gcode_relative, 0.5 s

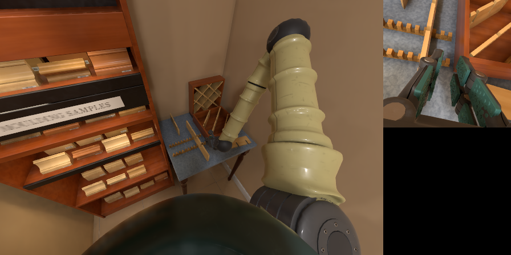R 583 -382 965, 70 -9 -71, -12 -99 1, 23. Base. Head -25 46. Camera 123 -35 1689, 63 -29 -72, -42 -91 0

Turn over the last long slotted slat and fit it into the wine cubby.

G91 G1 X-13.2 Y32.7 Z-9.1 A0.4 B0.3 C5.7 S22.8
